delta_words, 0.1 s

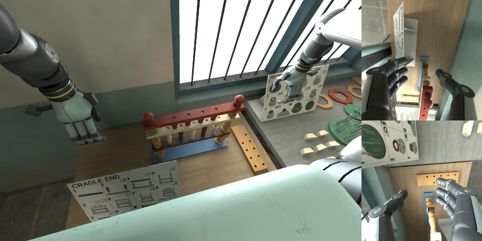R 487 489 496, 0 100 0, 24 0 -97, 60, tips 0 -39 145, 23 38 147, 0 38 147, -23 38 147. L -266 369 230, 0 100 -1, -25 0 97, 60, tips 0 39 145, 23 -39 147, 0 -38 147, -23 -38 146. Base. Head -14 55. Camera 1548, 0 82 57, 100 0 0

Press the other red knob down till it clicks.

done
